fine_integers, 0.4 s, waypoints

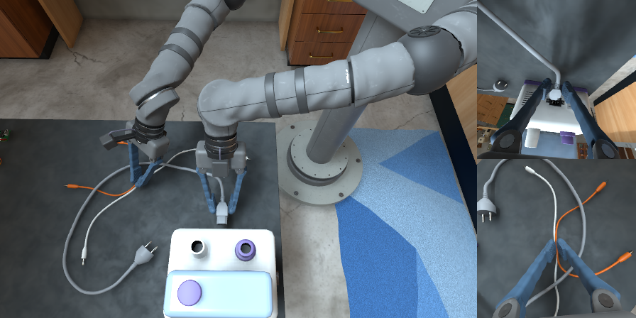R 829 -151 17, 50 5 -86, 10 -100 0, 2. L 729 58 60, 35 36 -87, -71 70 0, 24. Camera 846 227 719, -31 -31 -90, -72 69 1
82938,-15064,1667,-30057,-1489,-8089,198,72860,5769,5968,-10208,24404,2755,2434

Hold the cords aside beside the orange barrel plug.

82940,-15037,1662,-30055,-1495,-8088,0,72844,5775,5969,-10177,24387,2761,15
